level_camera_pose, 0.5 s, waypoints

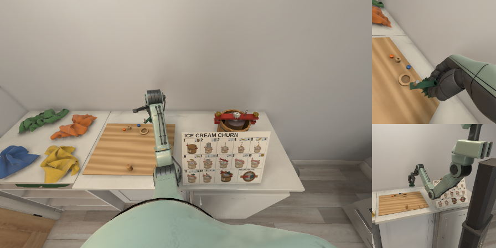R -202 624 612, 0 100 1, -35 -1 94, 13, tips 19 41 148, 31 72 150, 8 73 150, -13 51 67. Base. Head -25 49. Camera 791, 0 75 66, 100 0 0
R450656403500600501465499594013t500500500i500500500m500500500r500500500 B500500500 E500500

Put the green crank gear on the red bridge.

R498643402500600500463500593000t502518494i498491497m500491496r500499501
